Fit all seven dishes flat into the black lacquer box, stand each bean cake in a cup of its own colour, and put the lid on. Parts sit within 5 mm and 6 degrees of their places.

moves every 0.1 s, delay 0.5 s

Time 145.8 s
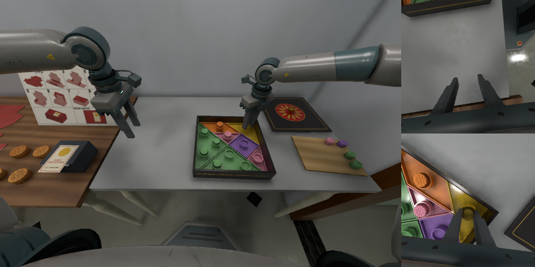C549 R558617363500600500591500541027e623526313 L439591334500600500496500400049e360523304

R501493499
R501480499
R508468497500499500500
R520460495500498500500
R536464491500496500500e525485474
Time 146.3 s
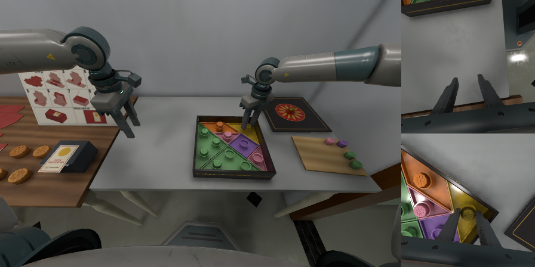C549 R558617363500600500591500541040e623526313 L439591334500600500496500400049e360523304

R553477488500495500500e536494466
R565489485500494500500e542503461
R571496483500493500500e544511458
R573499483500493500500e542512456
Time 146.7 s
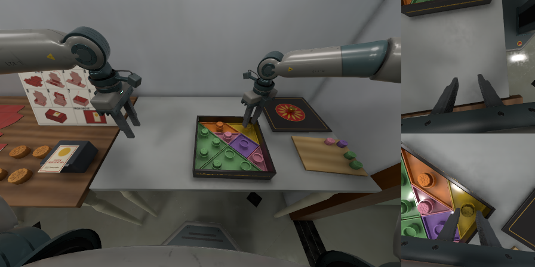C549 R559610363500600500591500541040e624524312 L439591334500600500496500400049e360523304

R574499483500493500500e539513455
R574499483500493499500e535514456
R574499483500492499500e531515458
R573500483499492499500e528514458
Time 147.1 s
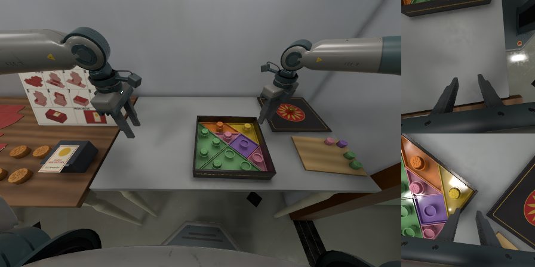C549 R576603359500600500589500546040e634521302 L439592334500600500496500400049e360523304

R573500483500493500500
R573500483500493499500
R573501483500493499500
R572506483500493499500
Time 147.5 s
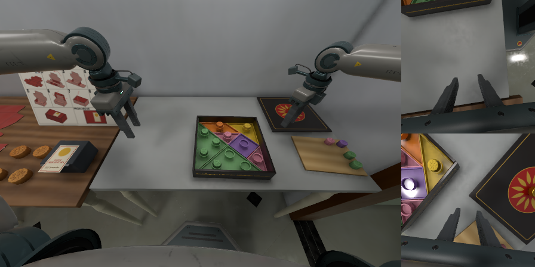C549 R602603354500600501584500554040e650526283 L439591334500600500496500400049e360523304

R570512484500493499500e513514471
R559519486500494499500
R542523490
R524521493500497499500
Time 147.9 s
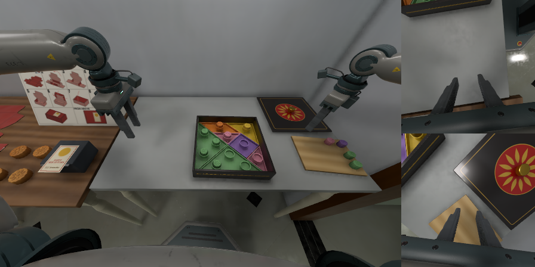C549 R626603348499600501579500561040e658531269 L439591335500600500496500400049e360523304

R511514497
hold
R501501499
hold
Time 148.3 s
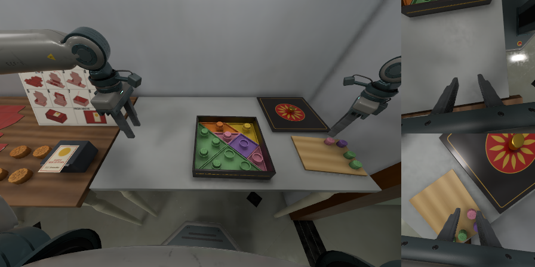C549 R646609344499600501575500566040e662536260 L439591335500600500496500400049e360523304

hold
hold
hold
R498499499
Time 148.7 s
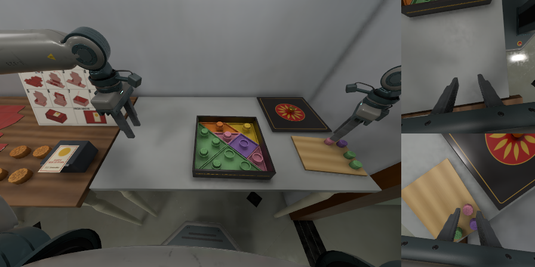C549 R649613344500600500574500568040e663538259 L439591335500600500496500400049e360523304

R498498499
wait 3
R499508499
R499516499
R499522499
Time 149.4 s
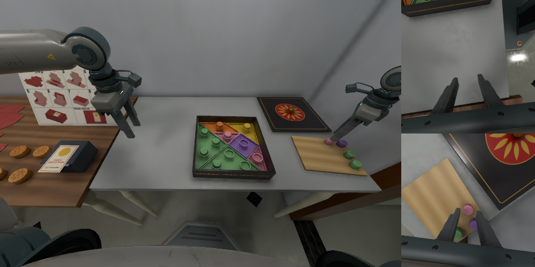C549 R649613343500600500574500568040e663538259 L439591335500600500496500400049e360523304

R499522500
R499515499
hold
R499502499
R500500499500500500486
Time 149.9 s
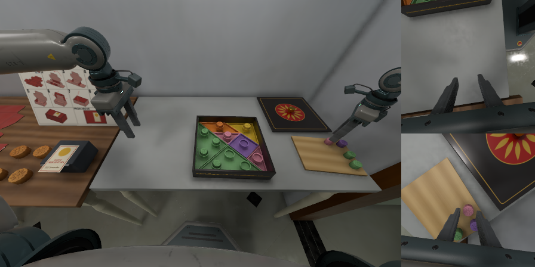C549 R649616343500600500574500568040e663539260 L439591335500600500496500400049e360523304

hold
hold
hold
hold
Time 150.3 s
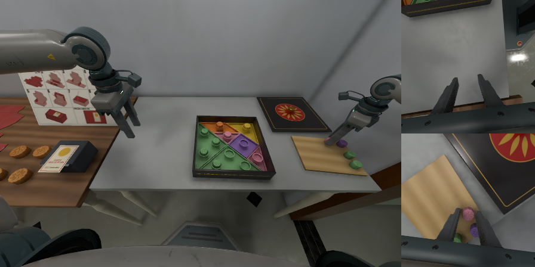C549 R648621343500600500574500568040e663540260 L439591335500600500496500400049e360523304

hold
R497488499
R493476497500499500500
R480465494500498500500
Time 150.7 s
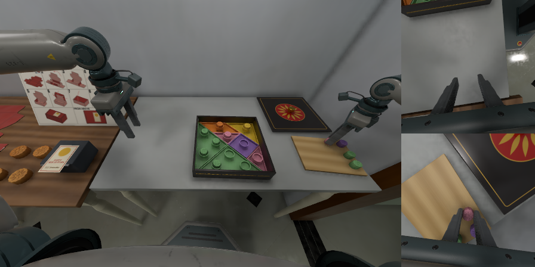C549 R649621343500600500574500568027e663540260 L439591335500600500496500400049e360523304

R466461490500496500500
R451466487500494500500e498486501
R441474484500492500500
R435483482499492500500
R432490481499491500500
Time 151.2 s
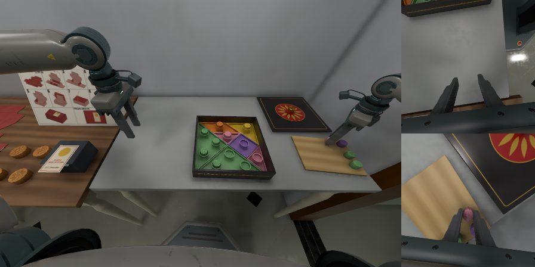C549 R648618343500600500574500568026e663539260 L439591335500600500496500400049e360523304

R431494481499491501500
R431497481500491501500e490487522
R431498481500491501500e487485527
R431499481500492501500e484483531
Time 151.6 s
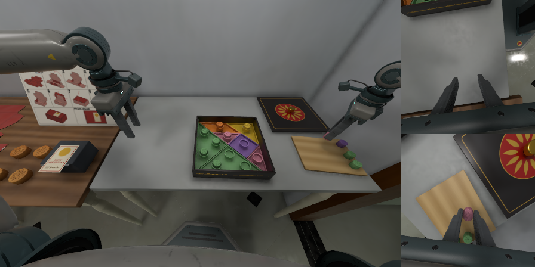C549 R635608340500600501570499572026e663536259 L439591335500600500496500400049e360523304

R430499481499492501500
R430500481499491501500
R430500481499491501500
R431500481500491501500e468482546
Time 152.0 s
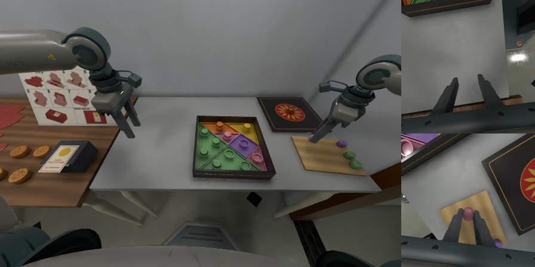C549 R610605334501600501561499579026e660532266 L439592335500600500496500400049e360523304

R432500482500492501500e465482547
R436501482500492501500e463483546
R446502485500493501500e466488540
R459503488500495501500e473492531
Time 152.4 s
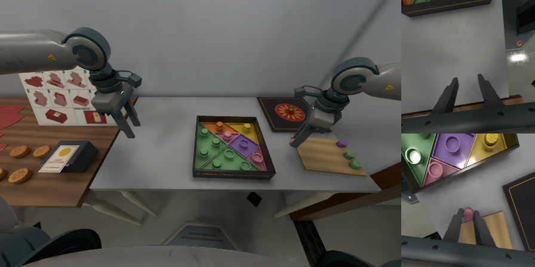C549 R591605329501600500555499584026e655527275 L439592335500600500496500400049e360523304

R475502493
R488501496
R495500498500499501500
hold
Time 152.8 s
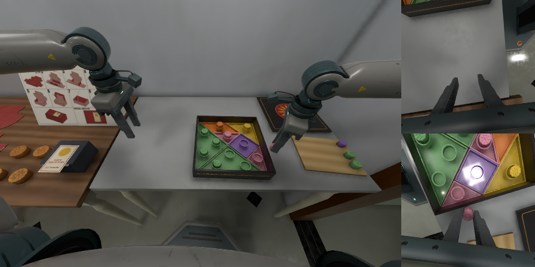C549 R567605323501600500545499589026e642520293 L439591335500600500496500400049e360523304

hold
hold
hold
hold
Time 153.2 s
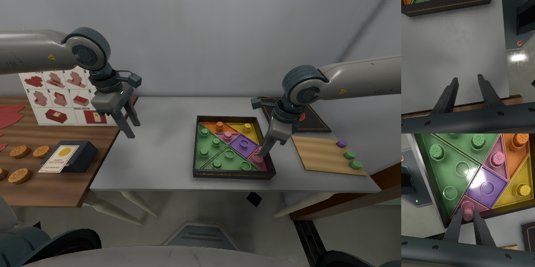C549 R559606321501600501543499590026e638519297 L439592335500600500496500400049e360523304

R501500499
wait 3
R501508499
R501517499
R500523499
R500523499
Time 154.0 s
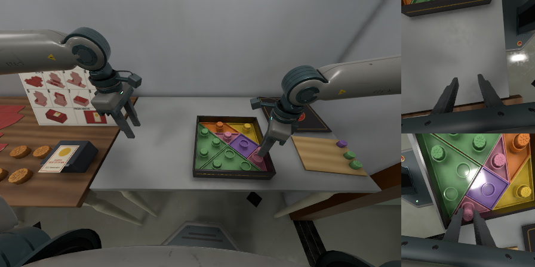C549 R559606321500600500542500591026e638519297 L439592335500600500496500400049e360523304

R500520499
R500516499
R500510498
R500505499
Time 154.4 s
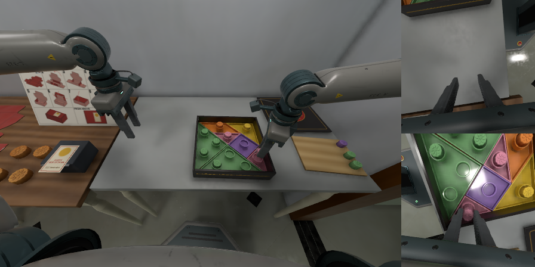C549 R559610321500600500542500591026e638521298 L439592335500600500496500400049e360523304

hold
hold
hold
R500500499500500500513
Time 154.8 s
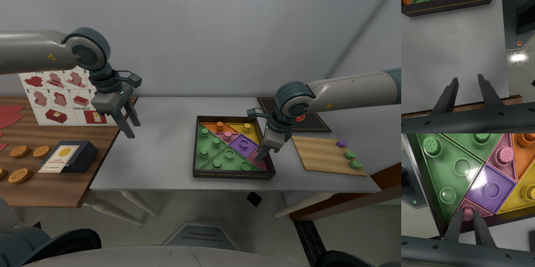C549 R559616321500600500542500591026e638526300 L439592335500600500496500400049e360523304

hold
hold
hold
R500493499
R500481499e500487495
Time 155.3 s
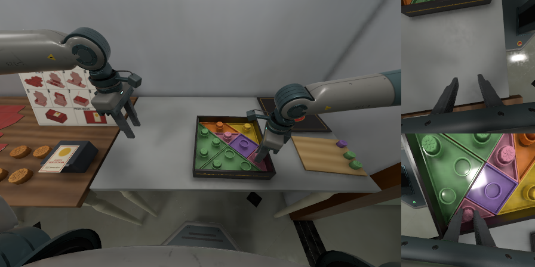C549 R559617321500600500542500591035e638526300 L439592335500600500496500400049e360523304

R506469499500498500500e505482487
R516460498500495500500e514481476
R532463497500490500500e526490463
R549476495500484500500e537504452
R562489494499480500500e544517443
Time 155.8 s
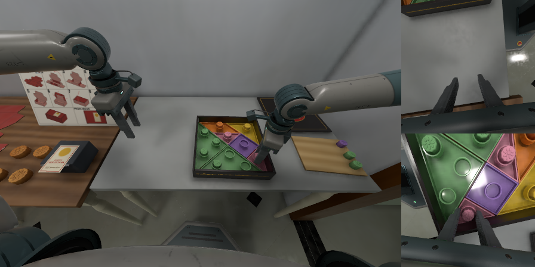C549 R559617321500600500542500591039e638526300 L439592335500600500496500400049e360523304

R569496494499477500500e543524439
R572499494500476499500e539527437
R573499494500476499500e534527437
R572499494500476499500
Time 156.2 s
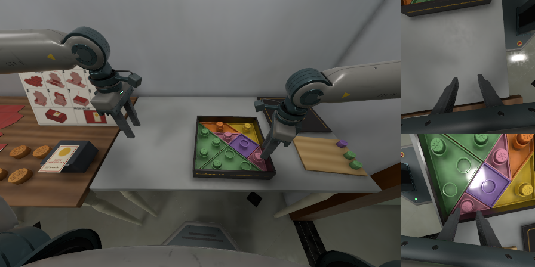C549 R565605320500600501536499593039e645521289 L439591335500600500496500400049e360523304

R572500494500476499500
R572500494500476499500
R573500494500477499500
R573500494500477498500
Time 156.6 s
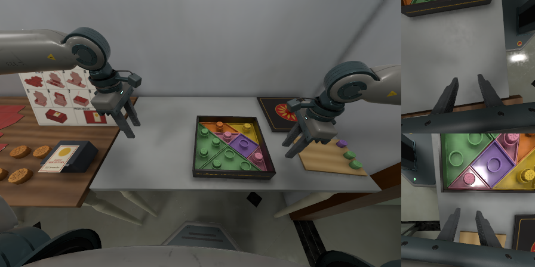C549 R587603319499600500511500599039e658529268 L439591335500600500496500400049e360523304

R573499494500477498500
R573501494500476498500
R573503494500476499500
R569508494500477499500
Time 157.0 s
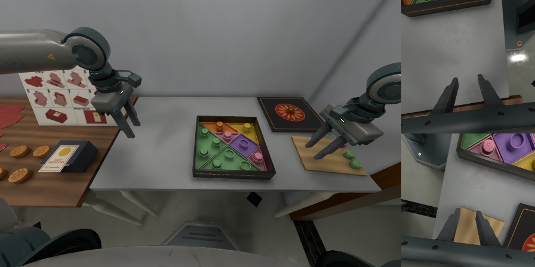C549 R610603317499600500484500599039e665539249 L439591335500600500496500400049e360523304

R563514495500479499500
R551519496500483498500
R536522497500489498500
R521519498501494498500
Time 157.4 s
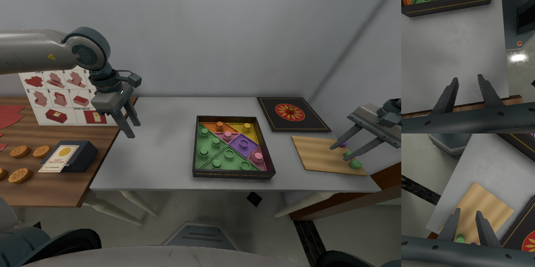C549 R633604316499600500459499591039e667546236 L439591335500600500496500400049e360523304

R510512499
hold
hold
hold
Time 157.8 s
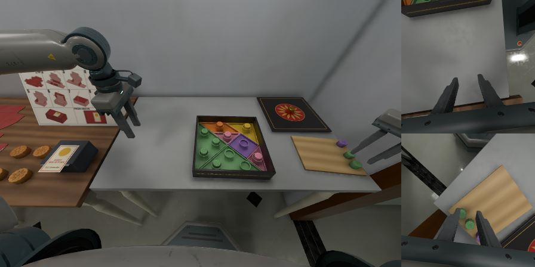C549 R652608314499600500440499580039e667550230 L439591335500600500496500400049e360523304

hold
hold
hold
R498498499
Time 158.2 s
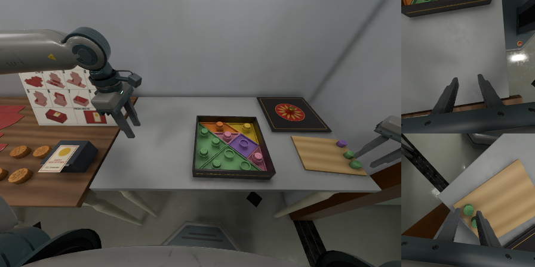C549 R656613314500600500437500578039e668551229 L439591335500600500496500400049e360523304

hold
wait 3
R499507500
R499516501
R499522500
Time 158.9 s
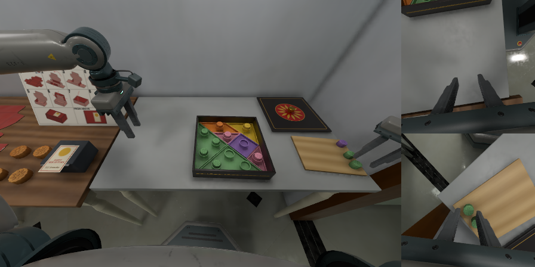C549 R656613314500600500437500578039e668551229 L439591335500600500496500400049e360523304

R499522500
R499515500
hold
hold
R500499499500499500487
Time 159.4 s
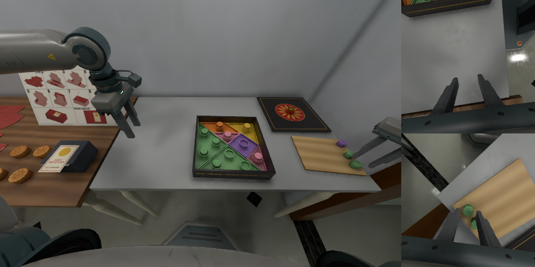C549 R656615314500600500437500578039e668551229 L439591335500600500496500400049e360523304

hold
hold
R499499499
hold
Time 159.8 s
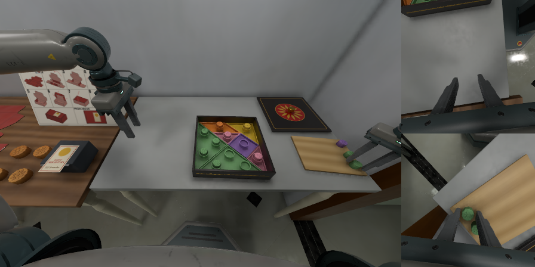C549 R656621314500600500437500578039e667551230 L439591335500600500496500400049e360523304

hold
R497488499
R494477500
R480465501
